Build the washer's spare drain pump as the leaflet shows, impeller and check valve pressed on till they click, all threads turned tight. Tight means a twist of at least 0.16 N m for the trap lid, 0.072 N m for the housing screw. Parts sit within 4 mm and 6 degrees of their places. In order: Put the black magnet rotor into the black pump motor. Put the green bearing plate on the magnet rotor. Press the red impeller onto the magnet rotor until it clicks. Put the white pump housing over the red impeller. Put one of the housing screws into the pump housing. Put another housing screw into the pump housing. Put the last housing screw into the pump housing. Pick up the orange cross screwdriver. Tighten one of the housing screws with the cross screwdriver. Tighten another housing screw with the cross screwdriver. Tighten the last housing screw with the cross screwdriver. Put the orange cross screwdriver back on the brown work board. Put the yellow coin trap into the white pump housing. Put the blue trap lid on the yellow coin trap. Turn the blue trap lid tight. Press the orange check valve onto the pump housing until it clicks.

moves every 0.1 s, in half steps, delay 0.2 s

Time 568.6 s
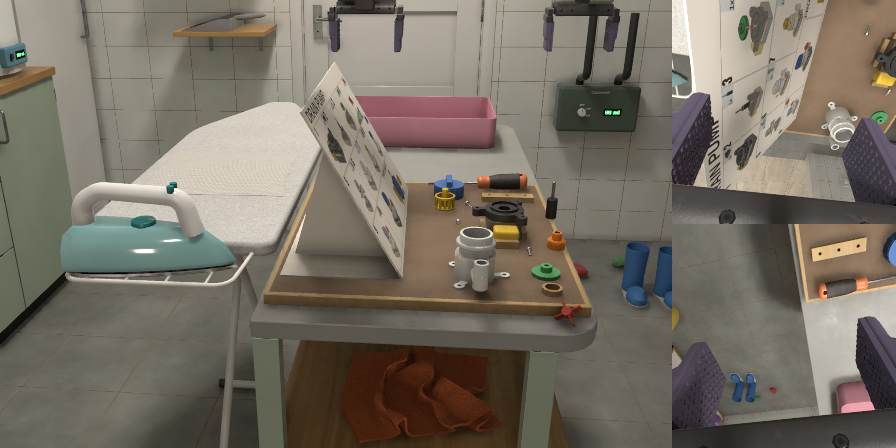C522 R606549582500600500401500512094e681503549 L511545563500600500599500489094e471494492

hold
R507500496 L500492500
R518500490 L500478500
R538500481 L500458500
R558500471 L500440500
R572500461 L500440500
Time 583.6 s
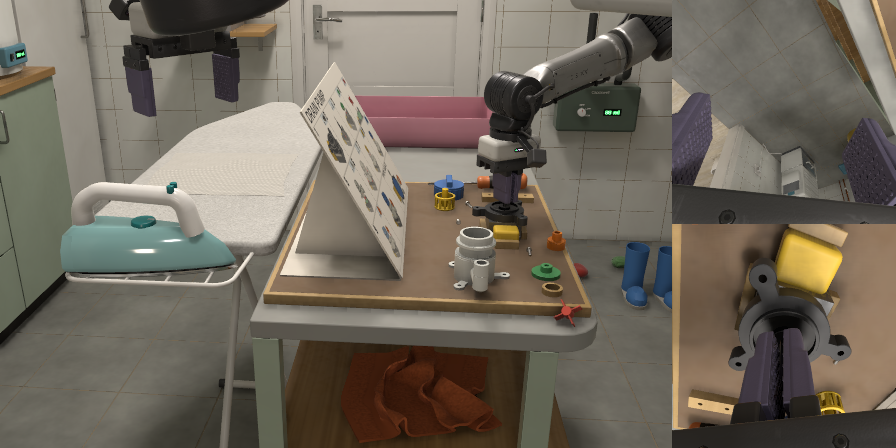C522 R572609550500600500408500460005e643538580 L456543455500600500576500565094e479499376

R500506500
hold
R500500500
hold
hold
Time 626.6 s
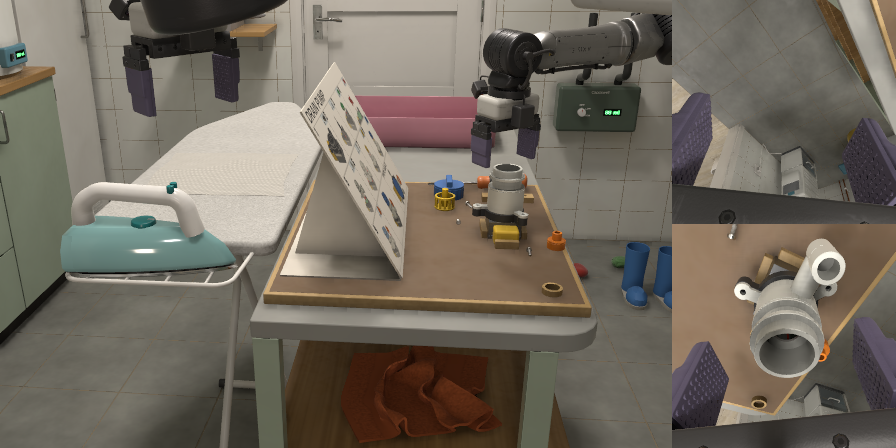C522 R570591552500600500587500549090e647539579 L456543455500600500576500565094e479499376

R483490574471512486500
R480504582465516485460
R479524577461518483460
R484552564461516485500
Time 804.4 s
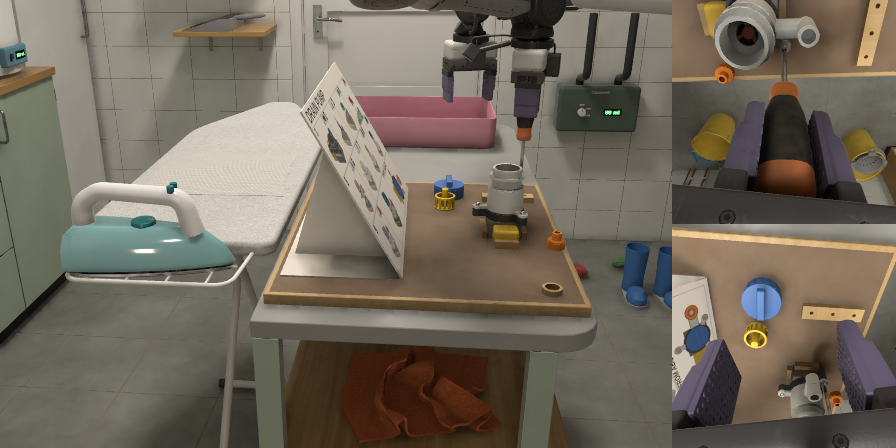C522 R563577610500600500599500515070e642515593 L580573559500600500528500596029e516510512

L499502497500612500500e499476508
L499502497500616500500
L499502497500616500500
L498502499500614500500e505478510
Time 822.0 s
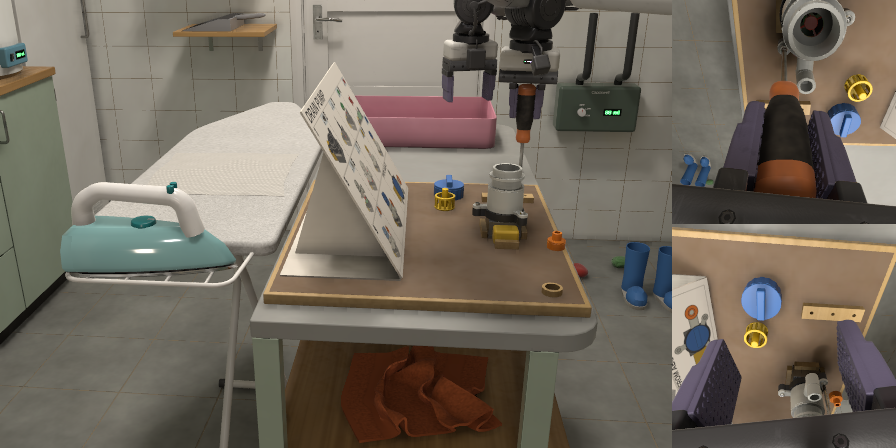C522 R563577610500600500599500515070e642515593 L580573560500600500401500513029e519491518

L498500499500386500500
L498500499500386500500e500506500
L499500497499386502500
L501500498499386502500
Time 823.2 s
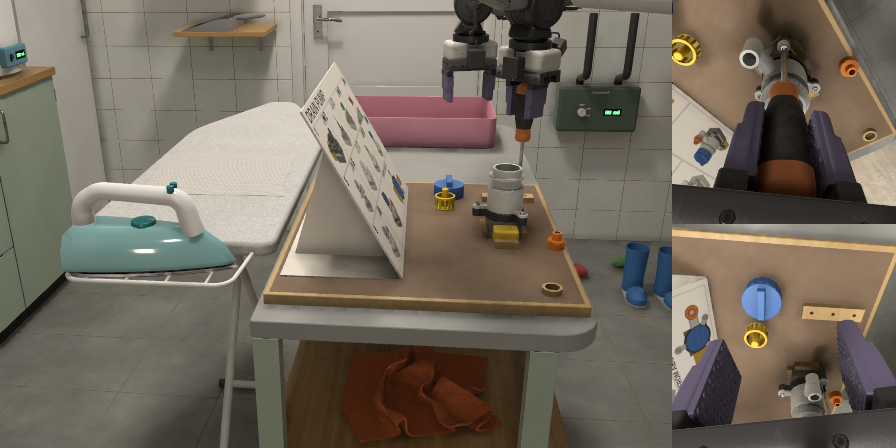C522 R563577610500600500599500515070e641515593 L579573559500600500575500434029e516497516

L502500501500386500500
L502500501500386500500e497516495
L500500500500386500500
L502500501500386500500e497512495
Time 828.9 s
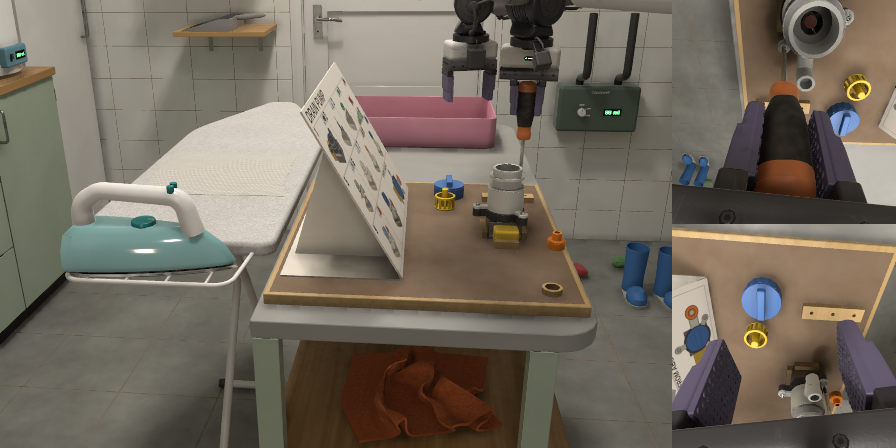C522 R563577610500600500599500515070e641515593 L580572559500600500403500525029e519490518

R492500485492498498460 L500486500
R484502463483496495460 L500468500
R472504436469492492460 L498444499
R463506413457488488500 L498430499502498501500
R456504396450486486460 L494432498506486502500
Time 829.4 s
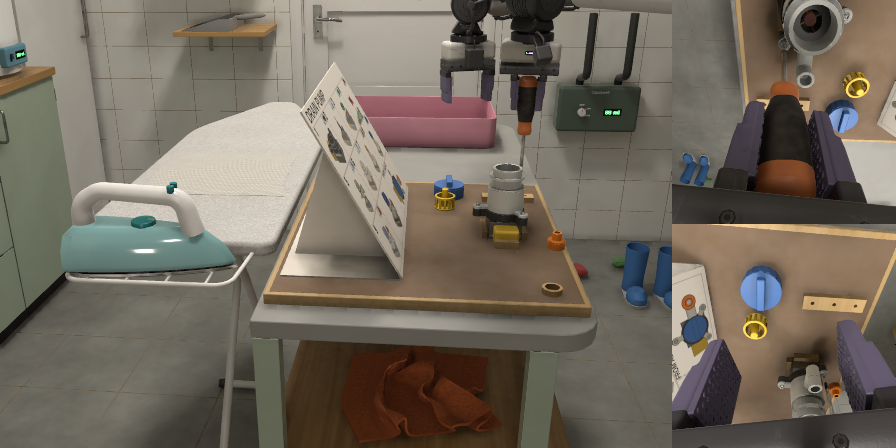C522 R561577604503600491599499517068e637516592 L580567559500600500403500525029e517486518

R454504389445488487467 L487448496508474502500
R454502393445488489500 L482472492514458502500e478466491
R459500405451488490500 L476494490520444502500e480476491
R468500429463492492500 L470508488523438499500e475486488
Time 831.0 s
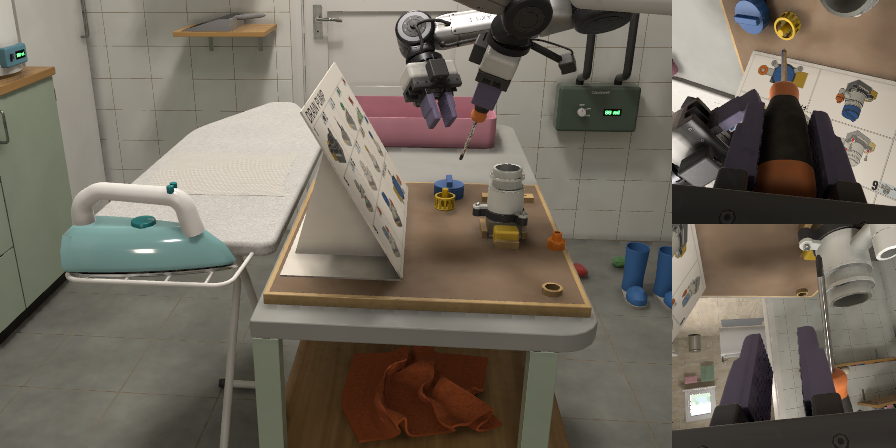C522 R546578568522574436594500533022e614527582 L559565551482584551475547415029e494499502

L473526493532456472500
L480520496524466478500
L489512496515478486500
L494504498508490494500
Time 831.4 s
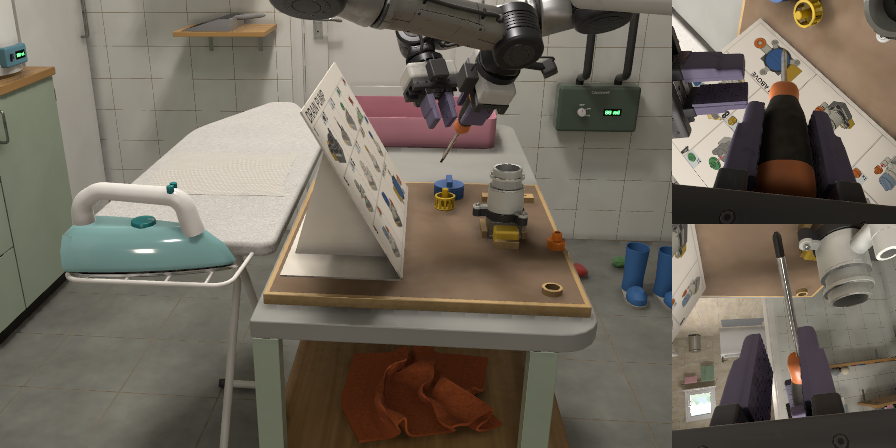C522 R546578568522574436594500533022e614527582 L553570550478575562512565425029e490511494

hold
L500500500
L500500500500500500500
R501500498500500500496 L500500500
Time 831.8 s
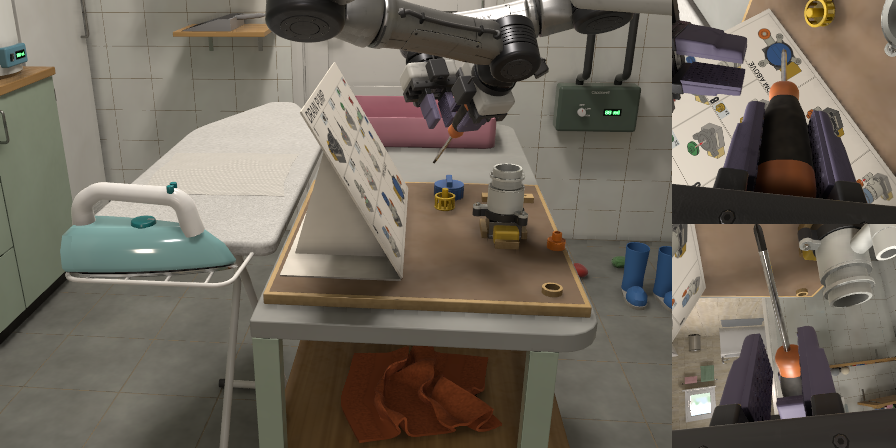C522 R546578568522574436594500533022e614527582 L552571549476572565524570432029e490515490

R501504496
R502510492
R505518483
R505524477499498502500
R506526475
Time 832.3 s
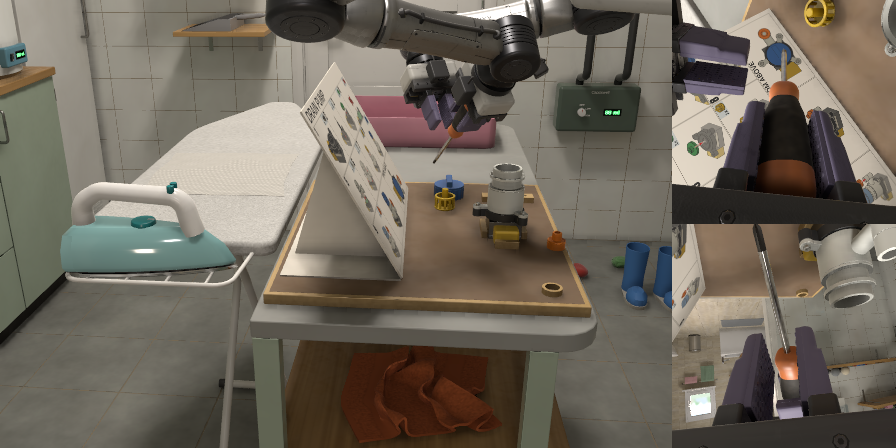C522 R546579567522574436594500533018e614528582 L552571549476572565524570432029e490516490

R506526475
R506520481
R504512489
R501506496
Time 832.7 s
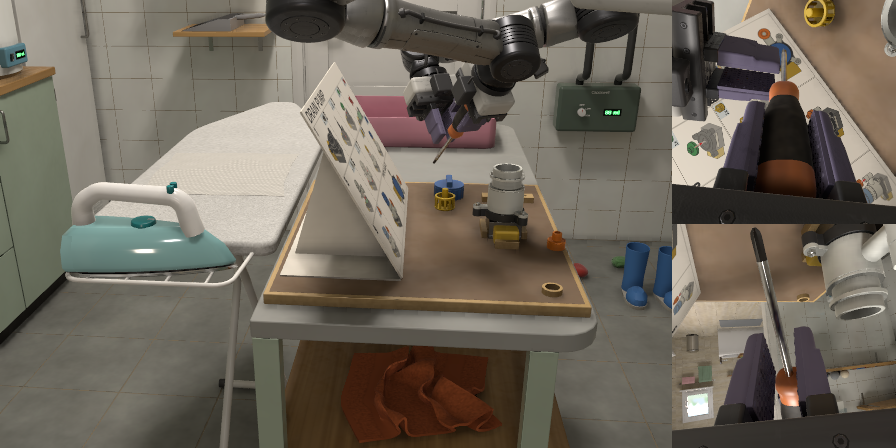C522 R547585561522574436594501534018e616531580 L552571549476572565524569432029e490516490

R501502498
hold
R500500500500500500482
hold
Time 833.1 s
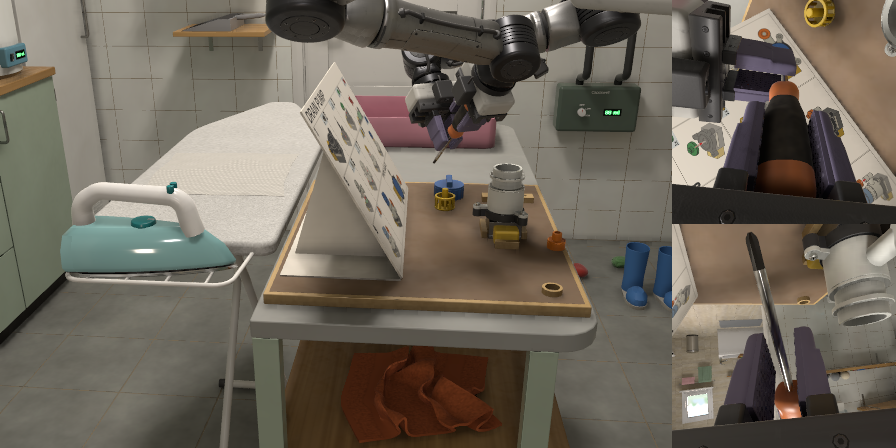C522 R548586560522574436594501534018e616532580 L552571549476572565524569432029e490516490

hold
hold
hold
hold
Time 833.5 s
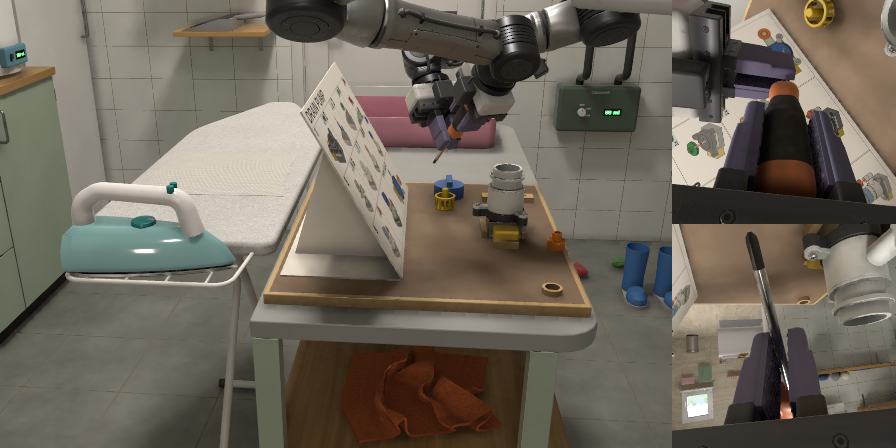C522 R548586560522574436594501534006e616532580 L552571549476572565524569432029e490516490

hold
hold
L500500500500500500517
hold
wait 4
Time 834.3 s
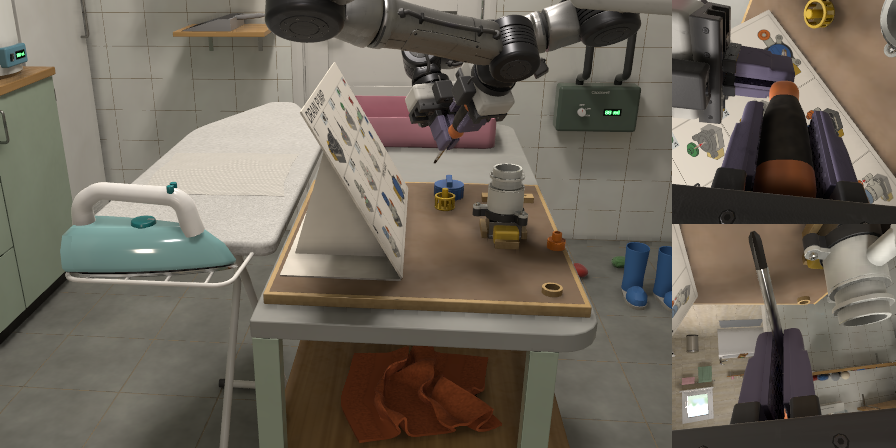C522 R548586560522574436594501534005e616532580 L552571549476572565524569432039e490516490

L501496496
L504486489
L508474475
L510460461496498499500
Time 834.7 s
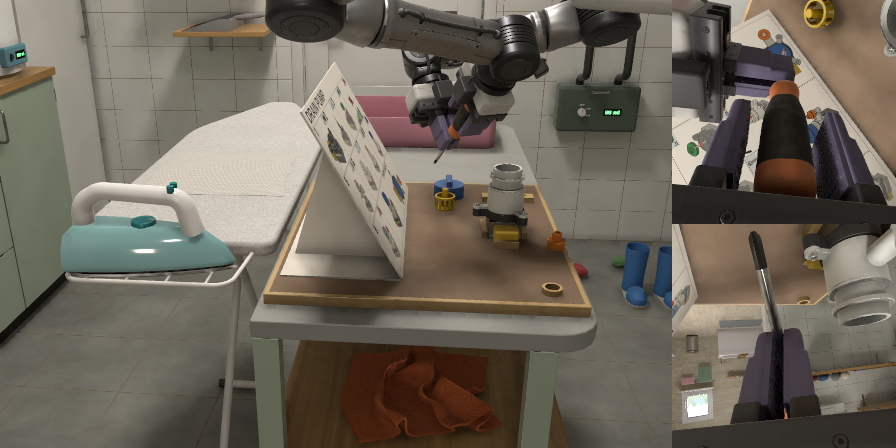C522 R548586560522574436594501534005e616532580 L552571549476572565524569432046e489515490

R503502509502496501500 L508458456487500496500
R509504526507488504500 L499468458473500491500e481470494
R518510554515476507500 L487482462458500487500e475466488
R529514585522464511500 L475494467443500480500e469466479
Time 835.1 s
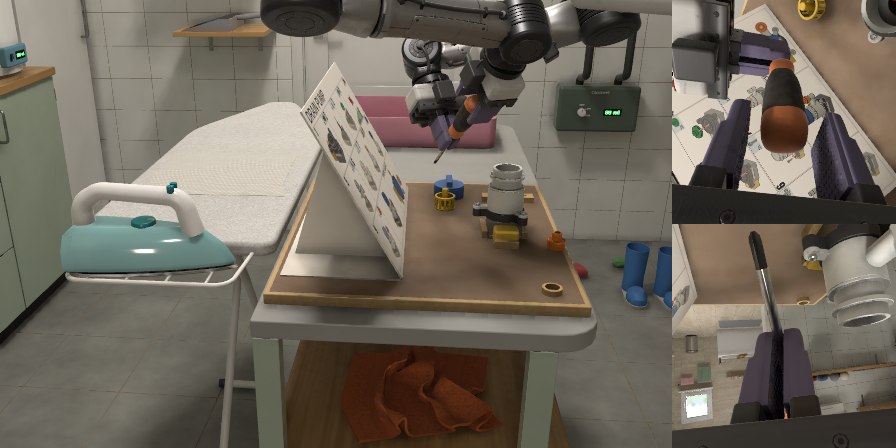C522 R548586561523574437594501535005e616531580 L554564542477575562525566429046e488513489

R539516607526454517500 L472500470438500478500e469468479
R544510619529448520500 L473500472438500476500e476472484
R544508623528446524500 L478500476448500479500
R541506622526446525500 L483500482463500486500
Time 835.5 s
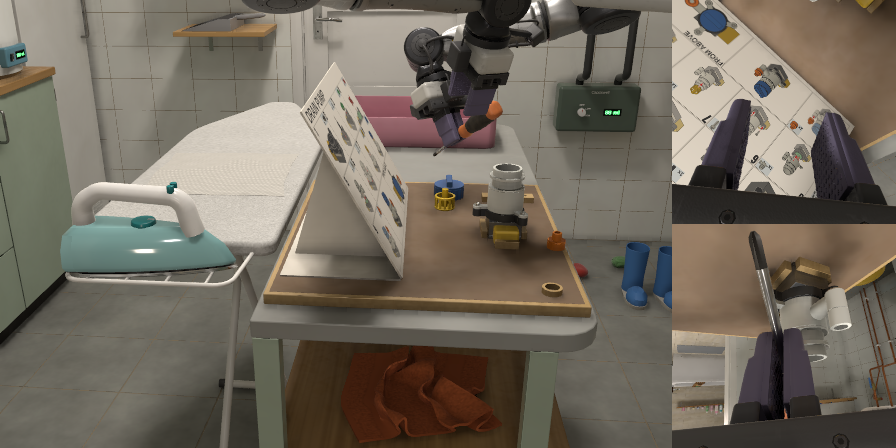C522 R555590581530586459579502561005e619524585 L549562533491597524532526409046e480505485

R535518608522446528500 L491500489477500493500
R527540586519446531500
R516568555516448530500
R504594527513450531500
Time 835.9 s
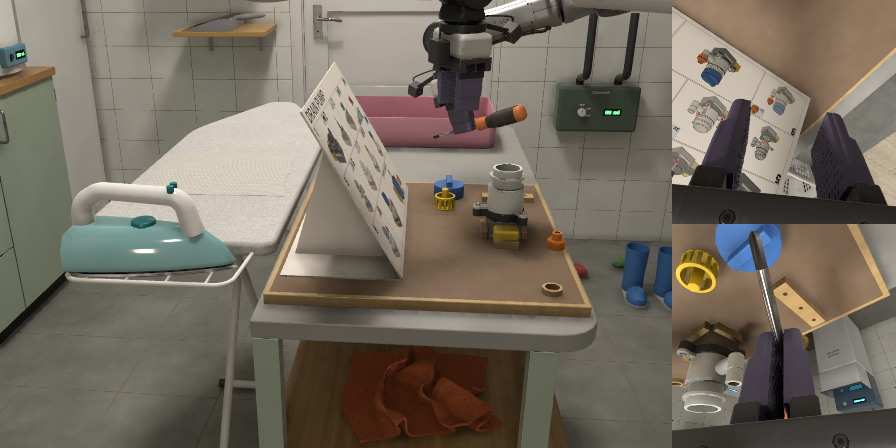C522 R563593606522597486548502588005e627520589 L546561530500600500533500406046e479503484

R498602508510458528500
R496594499506470521500
R496576499503484511500
R497554497501494504500
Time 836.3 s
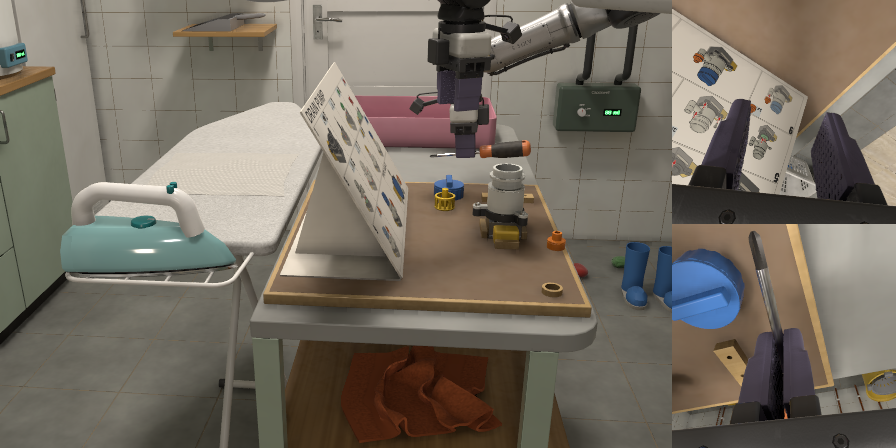C522 R564612611504600499516500599005e629528585 L546562530500600500533500406046e479503484

R499534497
R499518497
R500508500
R500502500
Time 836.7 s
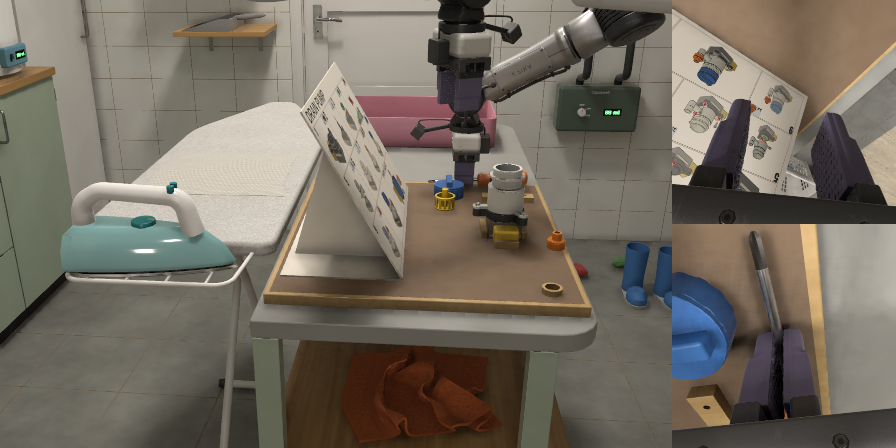C522 R564622611500600500511500599005e626532582 L546562530500600500533500406046e479503484

hold
hold
R500500500500500500512
hold
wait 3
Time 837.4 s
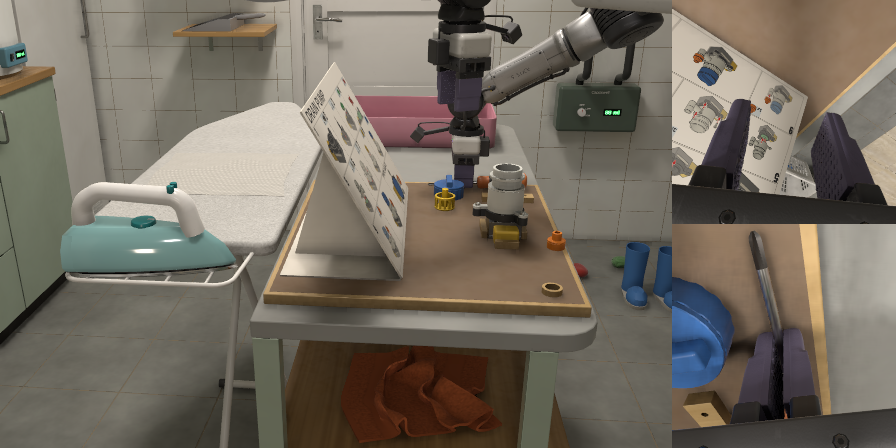C522 R563623611500600500511500599005e625533581 L546562530500600500533500406046e479503484

hold
R501496498
R501488498
R497474501
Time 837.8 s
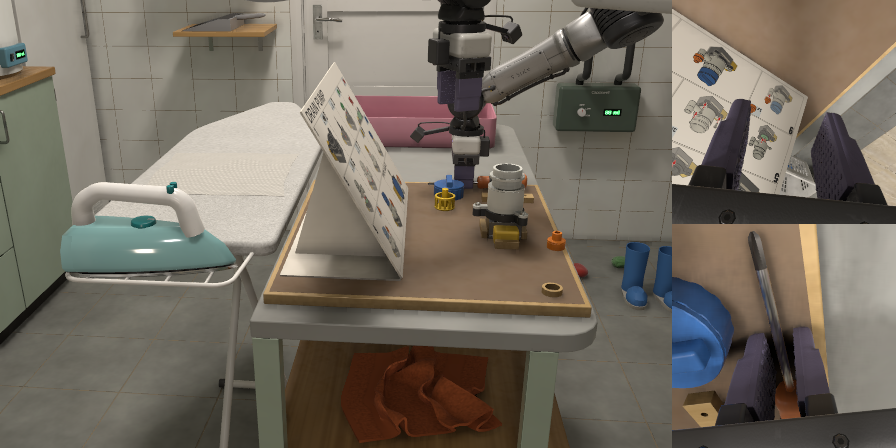C522 R563623611500600500511500599017e626532582 L546562530500600500533500406046e479503484

R492460504
R488458505
R485468501
R487482500
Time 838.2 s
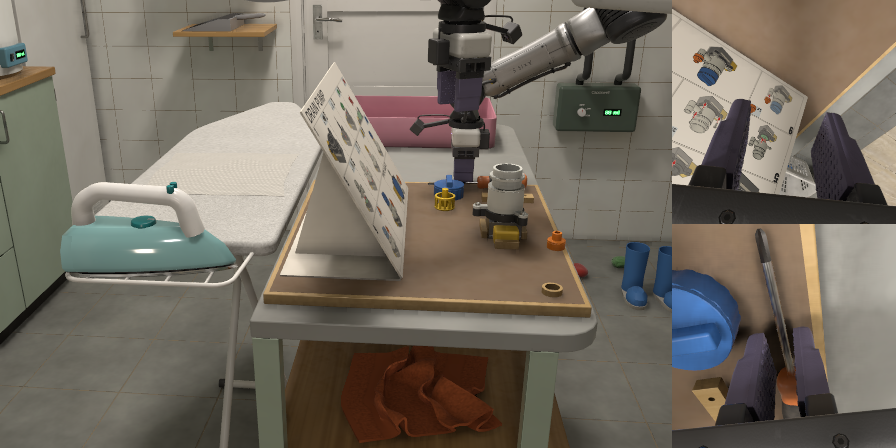C522 R562616611500600500511500599017e628529584 L546562530500600500533500406046e479503484

R494492500
hold
hold
hold
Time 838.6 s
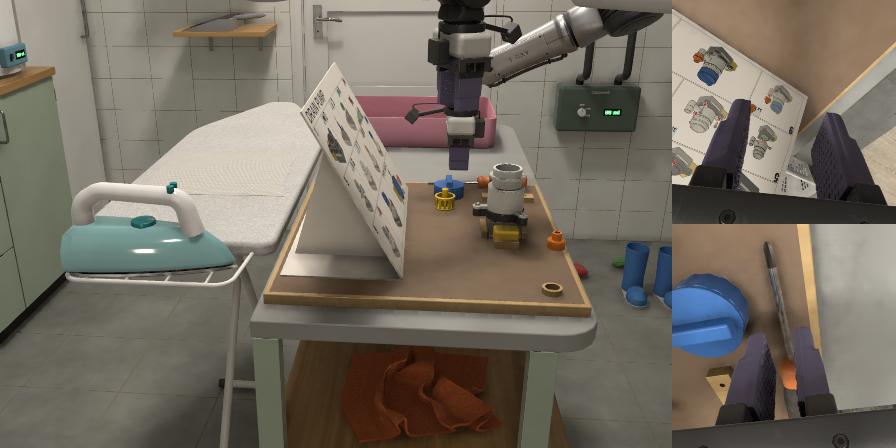C522 R560613612500600500511500599017e627528585 L546562530500600500533500406046e479503484

R494496487500494500525 L485500489
R486492472500488500500 L468500475
R474486450500478500500 L447500456
R465480432500470500500 L435500446
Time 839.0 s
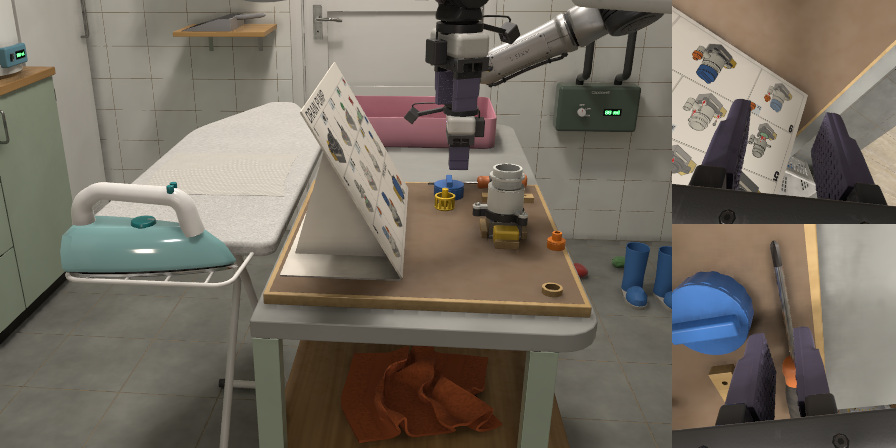C522 R559612609500600500507500600017e627528585 L543562527500600500533500406046e477503481

R457474417500462500500 L442500450
R453472409500460500500 L460500466
R458472415500462500500 L482500484
R461476425500466500500
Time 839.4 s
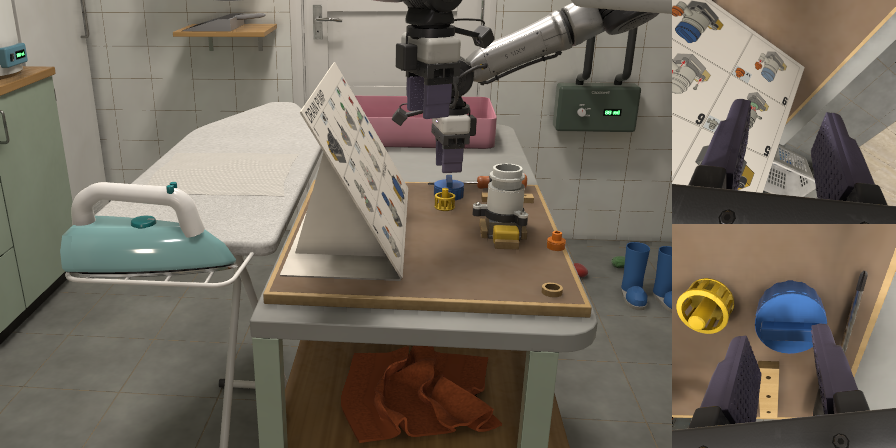C522 R551607592500600500480500598042e625527585 L531562518500600500533500406046e469501467

R472482445498474499500 L500500500
R482488465498482499500
R492494485
R497498495
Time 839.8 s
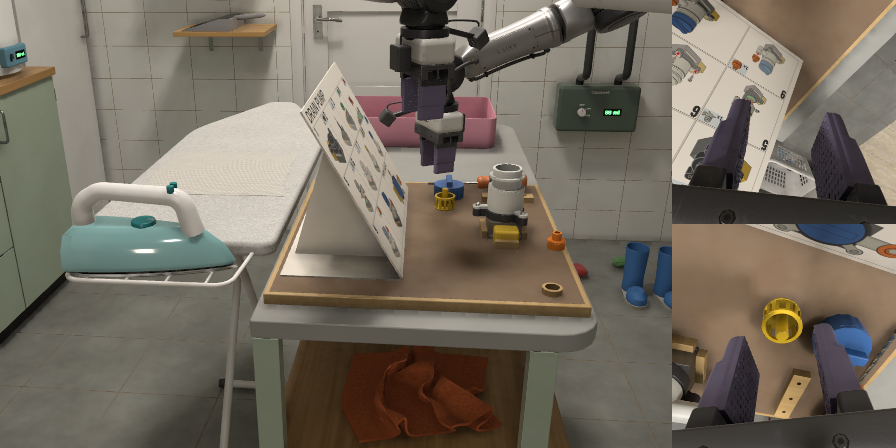C522 R545603579500600500461500592042e620526584 L530562517500600500533500406046e468501466

hold
hold
R504508501500500500481
R510516503
R517528505
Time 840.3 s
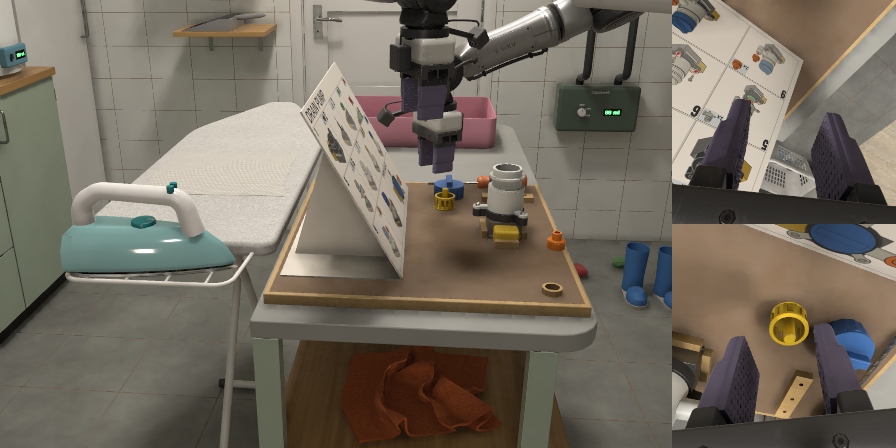C522 R544603579500600500460500592042e620526584 L530562517500600500533500406046e468501466

R520538509
R520544509
R517540507
R509530505
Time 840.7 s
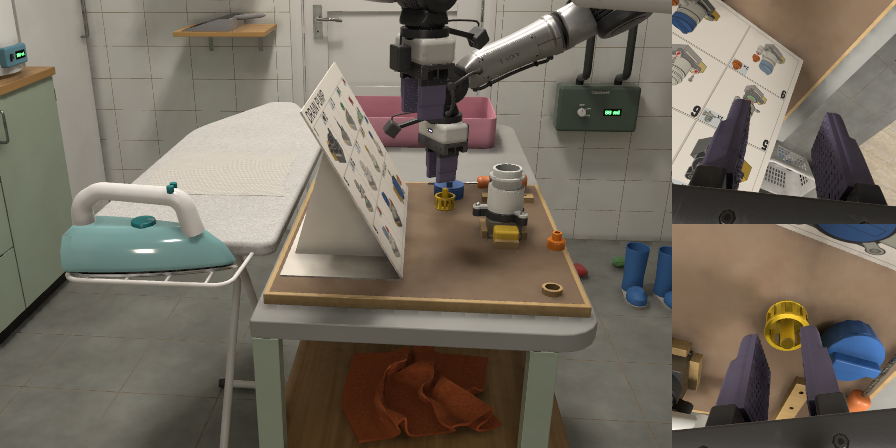C522 R548611580500600500460500592023e622529583 L530562517500600500533500406046e468501466

R506518502
R502508501
hold
hold
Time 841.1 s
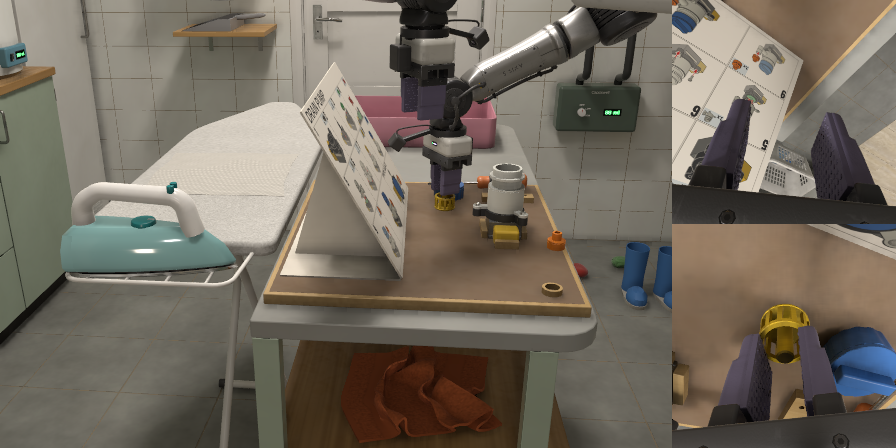C522 R550615581500600500460500592023e622531582 L530562517500600500533500406046e468501466

R498500499499500502477
hold
R500500500500500500500
hold
hold
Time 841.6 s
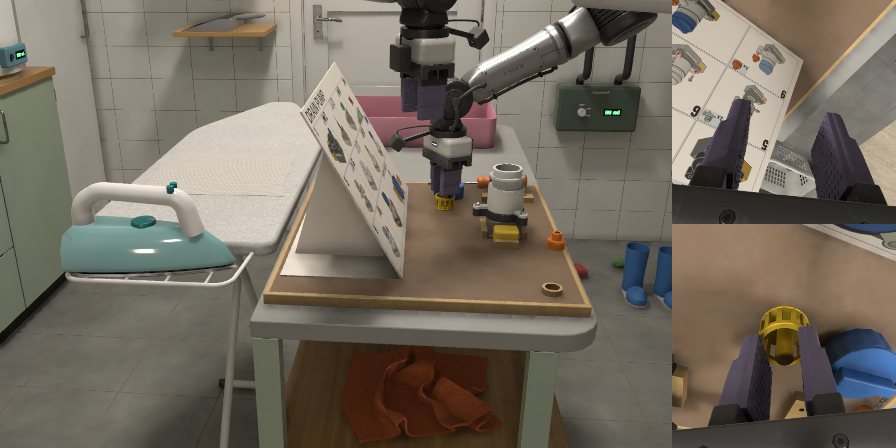C522 R550615581499600500460500592023e622531582 L530562517500600500533500406046e468501466

hold
hold
hold
hold
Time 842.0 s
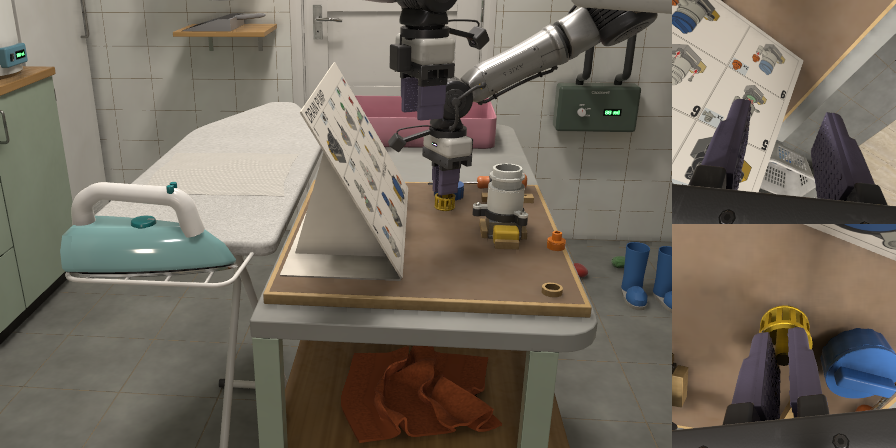C522 R550615581500600500460500592010e622531582 L530562517500600500533500406046e468501466

hold
R501488498
R503472497500498500500
R506446494500496500500
R511422487500494500500
R516400476500490500500
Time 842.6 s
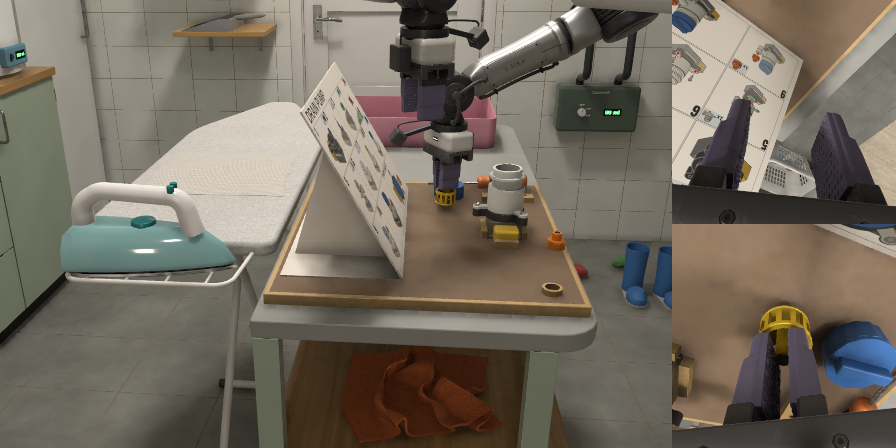C522 R550609580500600500459500591010e625528584 L530562517500600500533500406046e468501466

R522390469500486500500
R529394461498484499500
R535408450499484497500
R545438432499484497500
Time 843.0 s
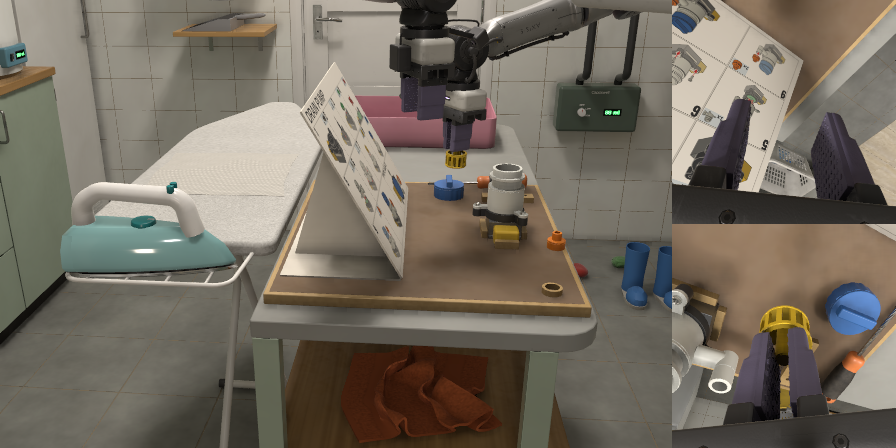C522 R555587574499600500451499587010e632519591 L530562517500600500533500406046e468501466

R555472419498484499500
R558502416498486499500e528506498
R554518425500488500500
R535520448500492500500
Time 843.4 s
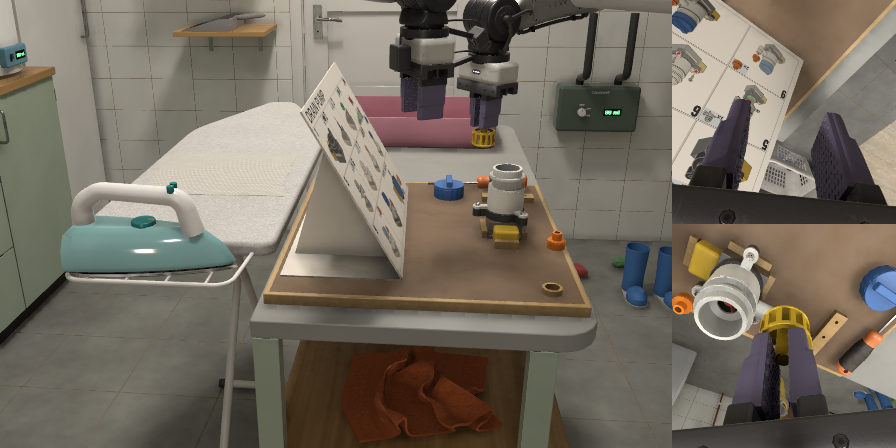C522 R566579558499600500441500581010e639517592 L531562517500600500533500406046e468501466

R520518471
R507510490
R501502496
hold
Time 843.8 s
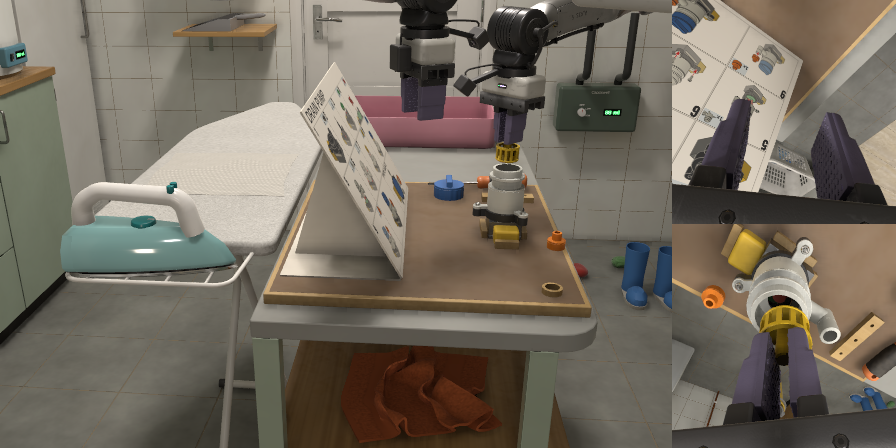C522 R572582550499600500438500579010e641519591 L530562517500600500533500406046e468501466

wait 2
R500504500
R501510498
R502512494498500499500
R501512496
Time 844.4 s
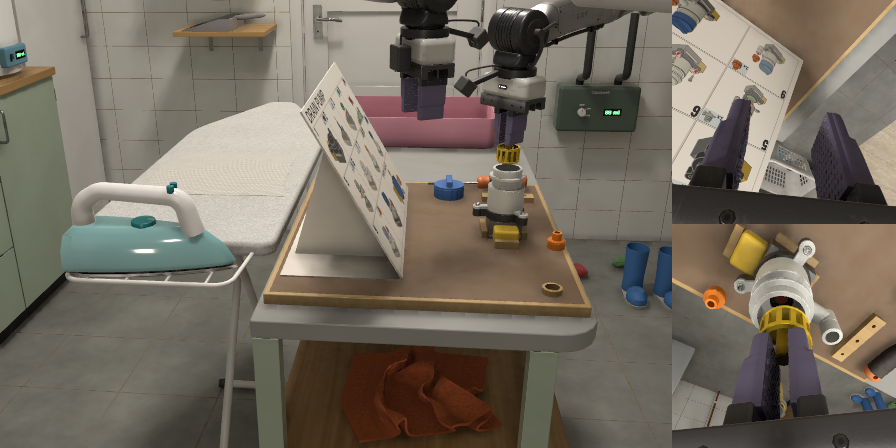C522 R572583550499600500438500579010e641520591 L530562517500600500533500406046e468501466

R501512498
R500512500
R500510500
R500510500
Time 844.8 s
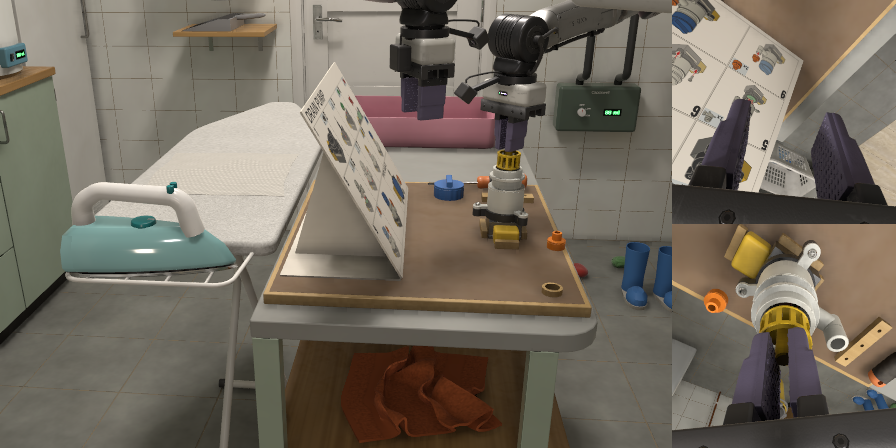C522 R572585549500600499438501579010e641521590 L530562517500600500533500406046e468501466

R500512500
R500512500
R500512500
R500510500
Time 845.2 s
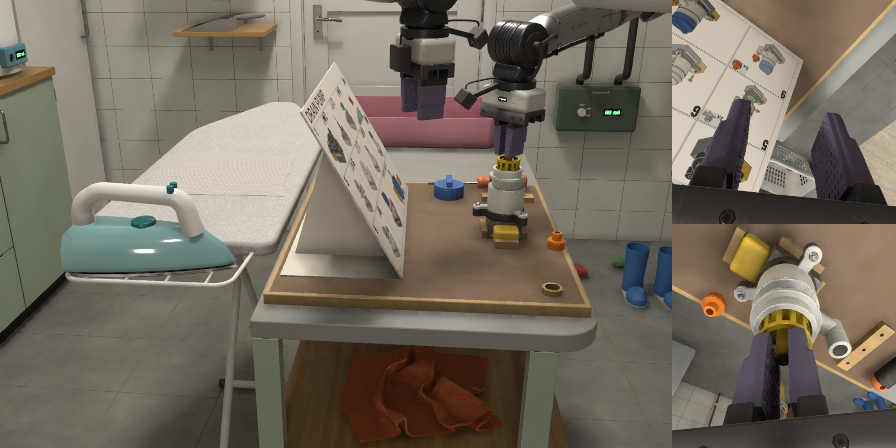C522 R572588549500600499438501579010e641522589 L530562517500600500533500406046e468501466

R500510500
R500512500
R500512500
R500510500
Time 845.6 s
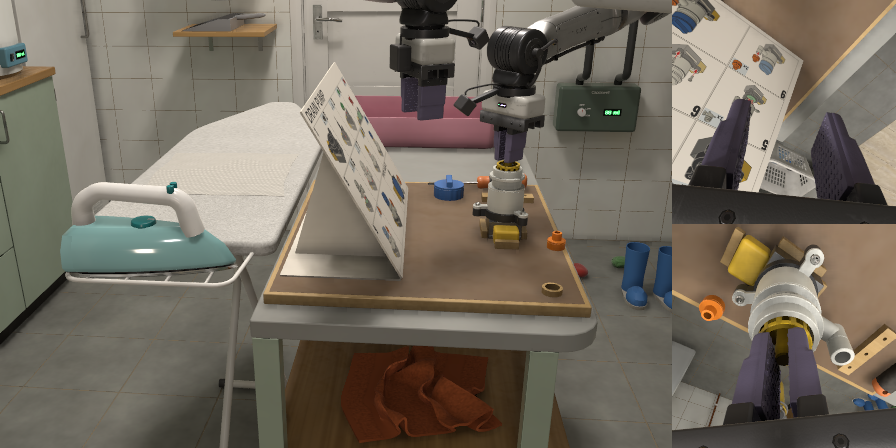C522 R572590549500600499438501579010e641523589 L530562517500600500533500406046e468501466

R500510500
R500512500
hold
R500500500
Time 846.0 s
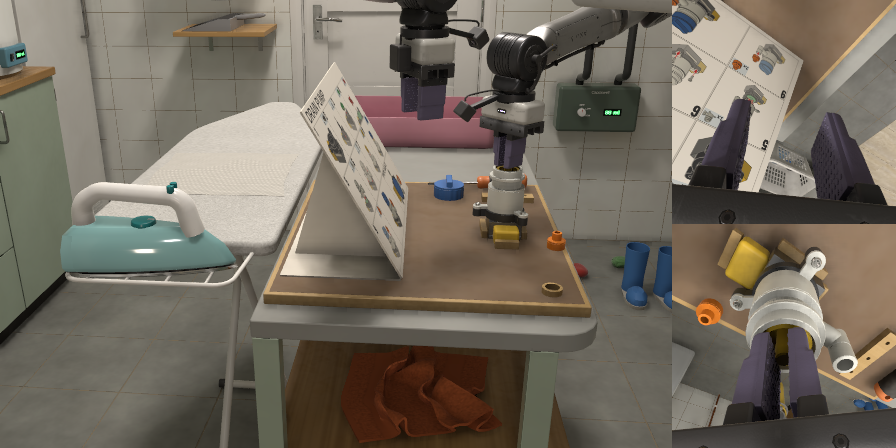C522 R572593549500600499438501579010e641524588 L530562517500600500533500406046e468501466

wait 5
R500500500500500500512
hold
hold
hold
hold
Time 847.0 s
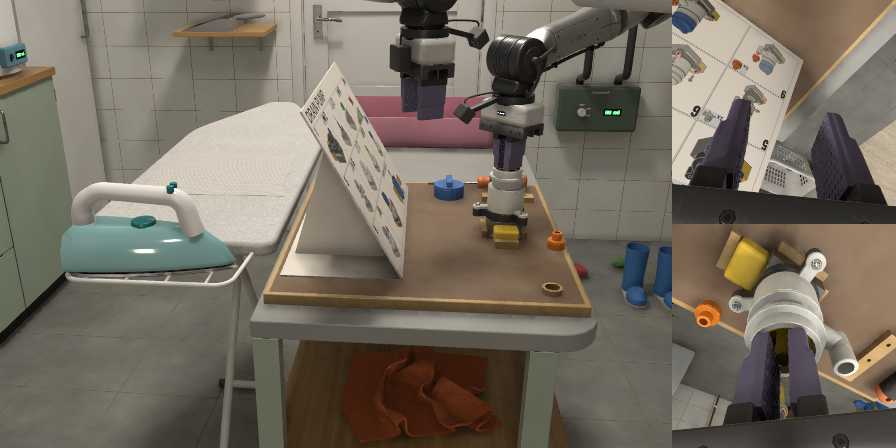C522 R572593549500600499438501579011e641525588 L530562517500600500533500406046e468501466

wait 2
R500494500
R500484500501498498520
R498470499
R493456496500500500500
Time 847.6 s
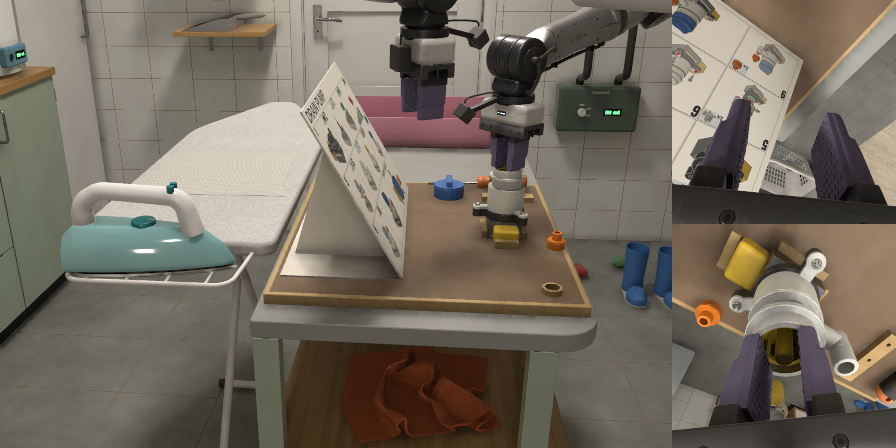C522 R572592549500600499438501579022e640524589 L530562517500600500533500406046e468501466

R490454493
R488464490
R490480493
R495492496
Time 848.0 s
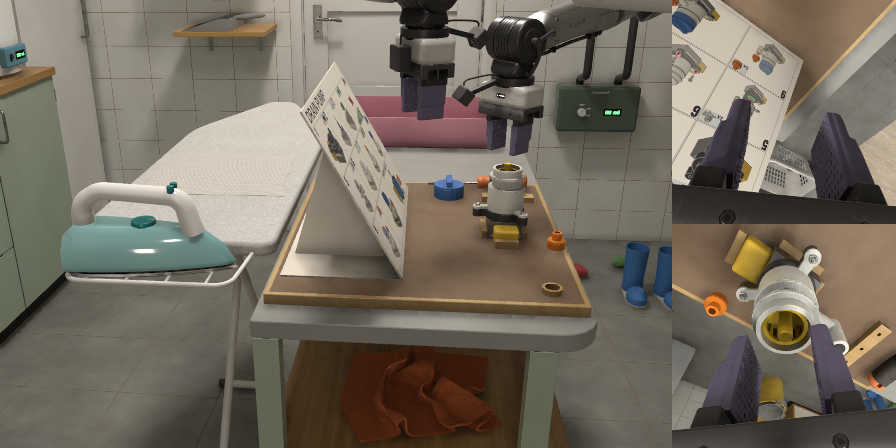C522 R570583548500600499438501578042e638521590 L530562517500600500533500406046e468501466

hold
hold
R499502504500500500540
R495504517500496500540
